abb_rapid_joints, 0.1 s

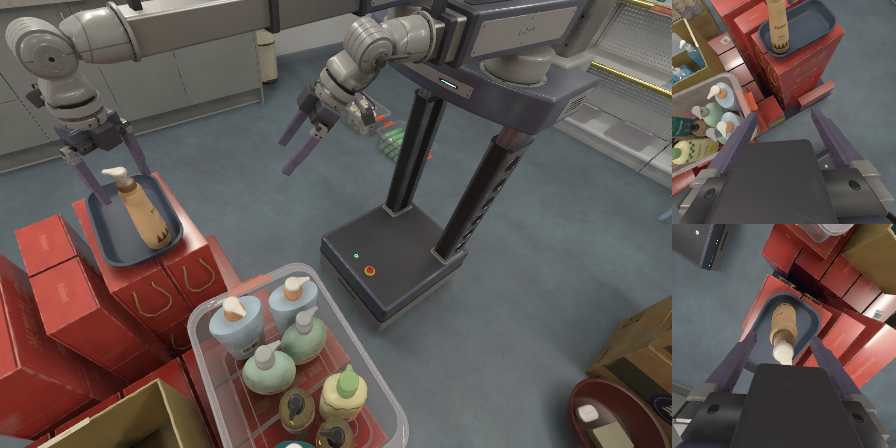R joints -7 211 219 0 -90 -110, 874 -63 1039, 0 0 -100, 89 47 0, 80. L joints -6 18 7 13 -57 -23, 596 67 1082, 52 -24 -82, -43 -90 0, 80. Torso joints 788. Camera 833 512 1473, -42 -49 -77, -81 59 7
T_ROB_R: MoveAbsJ [-7.4,211.3,219.5,-0.1,-90.0,-110.3], vmax, fine, tool0;
T_ROB_R: g_MoveTo 80.0;
T_ROB_L: MoveAbsJ [-6.1,17.5,6.6,12.9,-57.1,-23.0], vmax, fine, tool0;
T_ROB_L: g_MoveTo 79.7;
Set_torso [788.1];

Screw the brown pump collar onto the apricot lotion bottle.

T_ROB_R: MoveAbsJ [-7.4,211.5,219.6,-0.1,-90.0,-113.4], vmax, fine, tool0;
